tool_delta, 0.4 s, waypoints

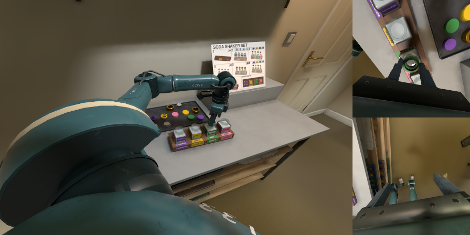R 522 232 26, 0 100 0, 59 0 -81, 110. L 179 393 443, -5 100 2, 34 0 94, 42. Base. Head 54 40. Camera 512, 0 64 77, 100 0 0

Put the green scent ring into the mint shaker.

R500500500 L502500502500493500490 B500500500 E499500
